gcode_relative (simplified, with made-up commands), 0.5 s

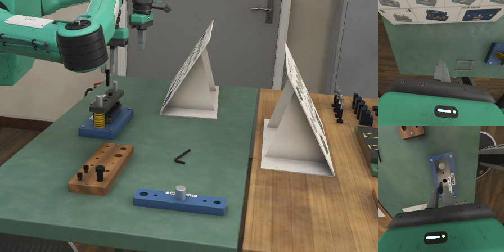R 406 -129 192, 0 0 -100, -98 18 0, 14. L 481 263 181, 0 0 -100, -30 -96 0, 0. Base. Camera 589 -1694 582, 4 94 -34, 100 -2 5

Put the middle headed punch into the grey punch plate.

T1 G91 G1 X-3.8 Y38.1 Z-40.1 A0.0 B0.0 C0.0 S0.4
T2 G91 G1 X0.0 Y0.5 Z-0.1
